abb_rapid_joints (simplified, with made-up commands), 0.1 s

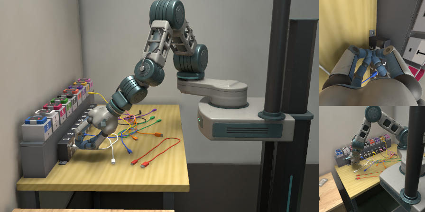R joints 30 -94 43 112 38 0 99, 581 216 53, 70 2 -72, 52 -70 49, 0, tips 0 -10 154, 9 0 154, 0 9 154, -12 0 155. Torso joints 592. Base. Camera 266 1257 479, 5 -96 -27, -100 -5 0
MoveAbsJ [30.2,-94.2,43.1,112.3,38.2,0.3,99.0], v10, fine, tool0;
g_MoveTo 0.1;
Set_thumb [0.0,-10.1,154.0];
Set_index [9.4,0.0,154.2];
Set_middle [0.0,9.0,153.7];
Set_ring [-11.7,0.0,154.6];
Set_torso [591.6];
Set_base [0.0,0.0,0.0];

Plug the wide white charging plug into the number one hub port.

MoveAbsJ [30.2,-94.4,43.4,112.3,38.9,-0.3,99.6], v20, fine, tool0;
g_MoveTo 0.0;
Set_thumb [0.0,-14.1,155.0];
Set_index [10.4,0.0,153.2];
Set_middle [0.0,11.0,153.7];
Set_ring [-11.7,0.0,153.6];
Set_base [0.2,0.0,0.0];
